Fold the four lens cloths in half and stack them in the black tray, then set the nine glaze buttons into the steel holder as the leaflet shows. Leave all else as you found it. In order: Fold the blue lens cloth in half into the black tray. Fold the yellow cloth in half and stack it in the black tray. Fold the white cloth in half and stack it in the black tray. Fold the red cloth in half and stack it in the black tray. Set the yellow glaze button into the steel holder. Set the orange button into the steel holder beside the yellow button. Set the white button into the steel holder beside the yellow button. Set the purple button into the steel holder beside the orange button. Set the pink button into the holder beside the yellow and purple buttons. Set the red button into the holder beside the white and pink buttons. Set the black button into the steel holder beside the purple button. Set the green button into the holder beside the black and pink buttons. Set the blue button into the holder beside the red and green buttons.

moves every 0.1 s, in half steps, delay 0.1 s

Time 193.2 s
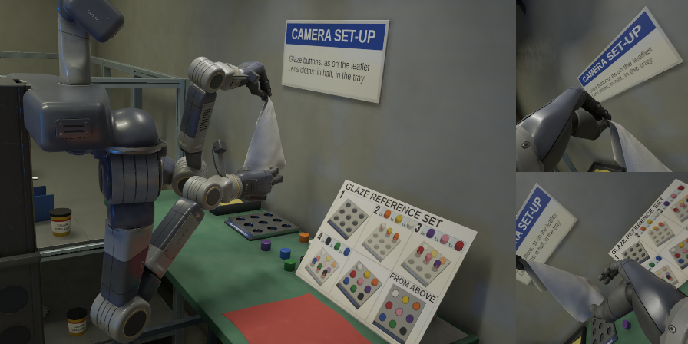C515 R506582560506505600600500494050t515514624i524579625m506580625r490540566l478539559e439636471 L508534590546567559468574441000t516460623i525452625m506457624r490457556l478459551e460591569

R502506489502498500500 L496498501500504500500
R509514480504496499500t500501500 L496498501500510500500
R515522471506492499500t500505500i500497500m500498500 L496498501500518500500
R520528464508490501500t500501500i500498500e549492398 L494500503500526500500
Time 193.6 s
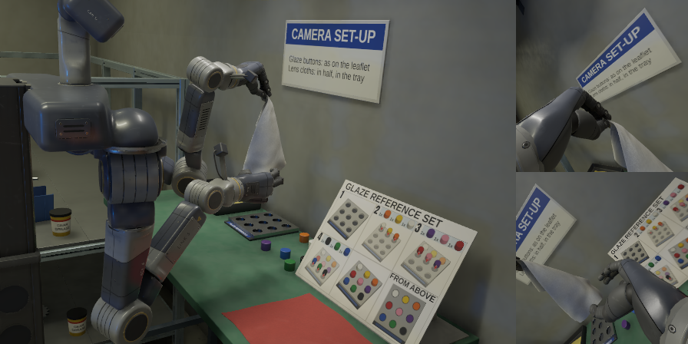C515 R508584558503503600600500497049t515515624i524579625m506579625r490540566l478539559e443637461 L507534590549567556464574443000t516460623i525452625m506457624r490457556l478459551e459592569

R517528469510488500500t500506500i500497500m500497500e559482388 L493500505500530500500
R511526480512486500500t500499500i500501500m500499500e555474401 L493498505500532500500
R506526491510486500500i500501500e544472427 L493498505500532500500
R504524499509486503500m500501500 L493500507500532500500
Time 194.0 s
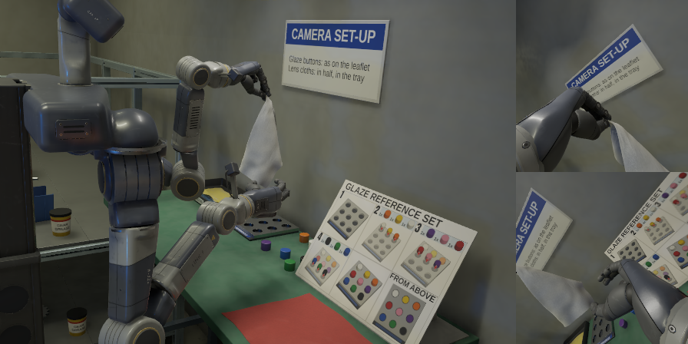C515 R511590552494496600600500506044t515518625i524577625m506577625r490540566l478539559e455632440 L507534591560567544452574452000t516460623i525452625m506456624r490457556l478459551e457594572

R503522504509486503500 L494500509500532500500
R505520505510484500500 L493498507500532500500
R507518505510484500500 L493498507500532500500
R507518505509486503500 L495498505500534500500
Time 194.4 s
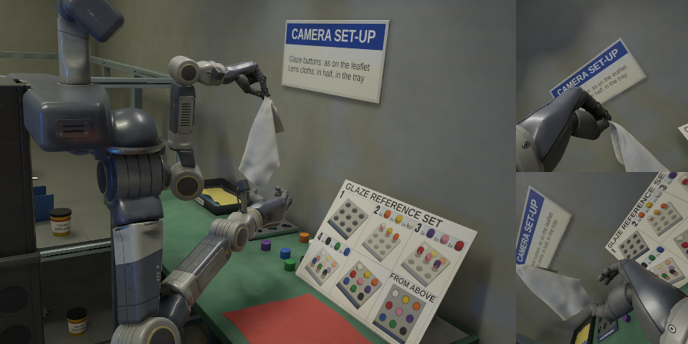C515 R512594553482488598598500518046t515516625i524578625m506578625r490540566l478539559e465625431 L507534592568567528442573465000t516460623i525453625m506456624r490457556l478459551e456595576

R507516507509486503500 L495498507498534500500
R507512507511484502500 L495498507498532500500
R505508507508484501500 L495498507500532500500
R505506507504484501500i500499500 L495498507500532500500
